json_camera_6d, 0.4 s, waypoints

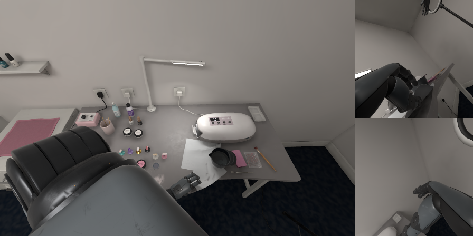R 604 101 269, -34 -25 91, 90 -36 24, 96, tips 17 -13 122, 29 106 124, 6 107 125, -18 107 121. L 95 342 786, 67 6 74, -51 77 39, 27, tips 17 -26 123, 25 -68 125, 6 -70 124, -14 -67 121. Camera 1603, 0 -65 -76
{"right": {"position": [0.604, 0.101, 0.269], "rotation": [-0.263, -0.901, -0.346, 0.902, -0.357, 0.244], "gripper": 0.096, "thumb": [0.017, -0.013, 0.122], "index": [0.029, 0.106, 0.124], "middle": [0.006, 0.107, 0.125], "ring": [-0.018, 0.107, 0.121]}, "left": {"position": [0.095, 0.342, 0.786], "rotation": [0.549, 0.633, -0.545, -0.506, 0.771, 0.386], "gripper": 0.027, "thumb": [0.017, -0.026, 0.123], "index": [0.025, -0.068, 0.125], "middle": [0.006, -0.070, 0.124], "ring": [-0.014, -0.067, 0.121]}}

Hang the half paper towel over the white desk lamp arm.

{"right": {"position": [0.604, 0.101, 0.269], "rotation": [-0.263, -0.901, -0.346, 0.902, -0.357, 0.244], "gripper": 0.096, "thumb": [0.017, -0.013, 0.122], "index": [0.029, 0.106, 0.124], "middle": [0.006, 0.107, 0.125], "ring": [-0.018, 0.107, 0.121]}, "left": {"position": [0.090, 0.336, 0.792], "rotation": [0.550, 0.633, -0.545, -0.505, 0.772, 0.387], "gripper": 0.022, "thumb": [0.017, -0.029, 0.123], "index": [0.025, -0.064, 0.124], "middle": [0.006, -0.067, 0.124], "ring": [-0.014, -0.062, 0.121]}}
